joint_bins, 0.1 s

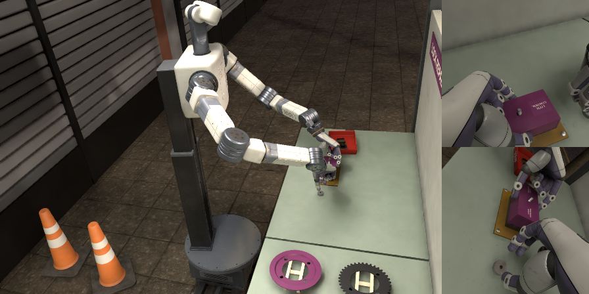R joints 64 61 -88 81 116 -44 -63, 544 -318 53, -1 0 -100, 43 90 0, 32, tips 15 23 124, 24 70 125, 6 71 125, -10 40 66, -21 39 59. L joints 44 -1 -60 69 26 -50 58, 588 -181 64, -9 -49 -87, -98 18 1, 34, tips 16 -13 124, 15 -80 126, 6 -45 63, -10 -43 56, -22 -42 51. Torso joints 806. Base. Camera 462 -1702 1101, -19 84 -51, 98 15 -13

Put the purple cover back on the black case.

128 128 128 128 128 128 128 86 128 128 128 128 128 128 128 128 128 128 128 128 128 128 128 128 128 128 128 128 128 128 49 128 128 128 128 128 128 128 128 128 128 128 128 128 128 128 128 128 128 128
